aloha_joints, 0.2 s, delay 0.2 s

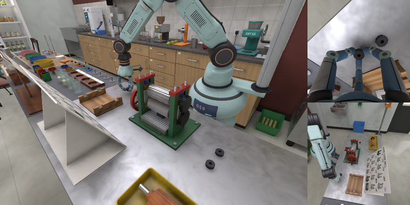R joints 54 32 102 13 41 -90, 273 -406 29, -1 1 -100, 89 46 0, 23, tips 0 -18 146, 17 10 146, -17 10 146. Torso joints 208. Base. Camera 751 278 424, -61 -59 -52, -69 72 -1
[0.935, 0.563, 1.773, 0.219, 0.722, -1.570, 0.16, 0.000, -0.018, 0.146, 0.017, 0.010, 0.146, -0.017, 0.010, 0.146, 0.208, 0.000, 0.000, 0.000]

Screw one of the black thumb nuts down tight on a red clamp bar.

[0.944, 0.510, 1.758, 0.205, 0.792, -1.558, 0.05, 0.000, -0.007, 0.141, 0.005, 0.003, 0.140, -0.004, 0.003, 0.139, 0.208, 0.000, 0.000, 0.000]
